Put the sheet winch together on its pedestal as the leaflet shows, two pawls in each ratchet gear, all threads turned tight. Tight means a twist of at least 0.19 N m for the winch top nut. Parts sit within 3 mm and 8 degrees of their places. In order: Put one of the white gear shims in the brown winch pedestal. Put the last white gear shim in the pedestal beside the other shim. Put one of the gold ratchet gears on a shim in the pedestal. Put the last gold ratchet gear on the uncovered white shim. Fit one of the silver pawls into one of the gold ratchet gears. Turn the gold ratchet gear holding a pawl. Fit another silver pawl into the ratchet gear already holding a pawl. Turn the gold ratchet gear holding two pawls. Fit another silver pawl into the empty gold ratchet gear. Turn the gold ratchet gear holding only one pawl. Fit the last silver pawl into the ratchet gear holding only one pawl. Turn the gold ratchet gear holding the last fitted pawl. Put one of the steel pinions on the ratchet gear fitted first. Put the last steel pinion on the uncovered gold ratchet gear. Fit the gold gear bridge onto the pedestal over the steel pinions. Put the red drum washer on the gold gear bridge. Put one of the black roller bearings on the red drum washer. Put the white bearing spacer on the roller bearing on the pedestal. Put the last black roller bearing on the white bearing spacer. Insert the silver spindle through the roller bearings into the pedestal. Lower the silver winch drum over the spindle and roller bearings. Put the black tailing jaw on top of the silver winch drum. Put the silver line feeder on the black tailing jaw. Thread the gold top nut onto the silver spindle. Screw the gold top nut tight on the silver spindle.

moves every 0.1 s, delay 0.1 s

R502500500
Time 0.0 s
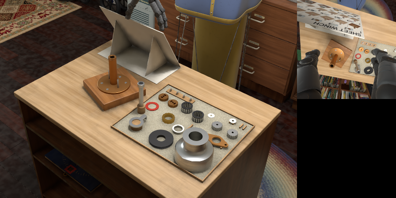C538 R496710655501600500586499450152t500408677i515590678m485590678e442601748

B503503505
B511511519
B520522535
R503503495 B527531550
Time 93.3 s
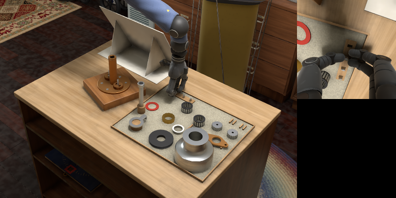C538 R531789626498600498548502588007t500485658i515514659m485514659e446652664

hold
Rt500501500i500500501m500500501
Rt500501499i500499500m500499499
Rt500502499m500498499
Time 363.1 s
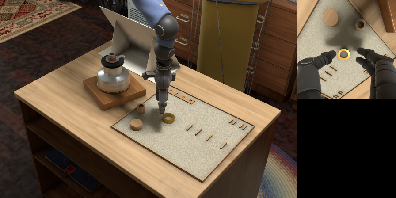C538 R517772582500600501497499600060t500458676i515540678m485540678e460628650

R510511498499496500500e508507493
R504506500
R502502501
hold
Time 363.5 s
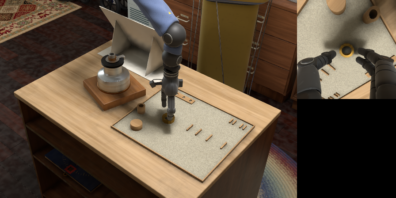C538 R521776581500600500492500600060t500458676i515540678m485540678e462630648

hold
hold
hold
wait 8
R501507501
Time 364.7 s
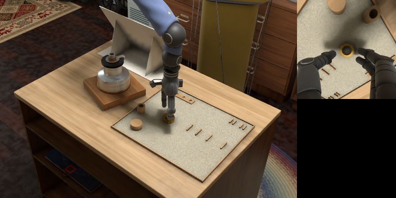C538 R521776581500600500492500600060t500458676i515540678m485540678e462630648

R501514501
R501519501
R501519500e503510496
R501515501
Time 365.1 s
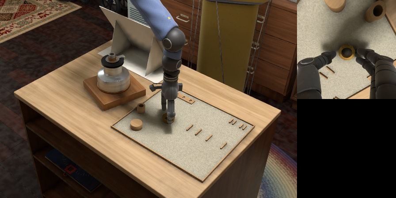C538 R521784581500600500492500600060t500458676i515540678m485540678e464634647

R501508500
R501505502
hold
hold
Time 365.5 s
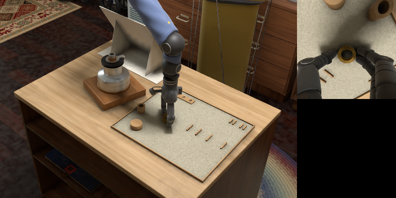C538 R521786581500600500492500600060t500458676i515540678m485540678e464636646

Rt500504500i500496500m500497500
Rt500511500i500489500m500489500
Rt500512500i500489500
Rt500506500i500495500m500494500
R501501501500500500500t500505498i500498499m500499499
